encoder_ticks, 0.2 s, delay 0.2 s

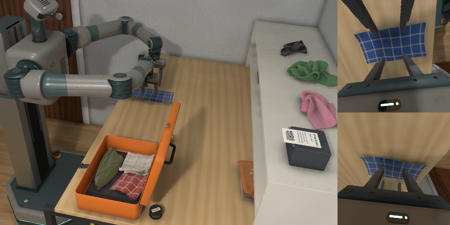R joints 94 -4 -99 87 -87 54 1, 532 272 61, 0 45 -89, -100 1 0, 68. L joints 85 64 -84 114 89 -91 -40, 532 370 59, 0 -2 -100, -100 0 0, 68. Torso joints 590. Base. Camera 871 -1343 1068, -11 81 -57, 98 18 6
3112,2007,919,3040,1063,2657,2057,68,3016,2775,1089,3348,3061,1011,1592,68,590,0,0,2048

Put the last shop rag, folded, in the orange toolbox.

3084,2000,898,3031,1036,2637,2060,68,2978,2780,1078,3350,3028,1045,1590,68,590,0,0,2048
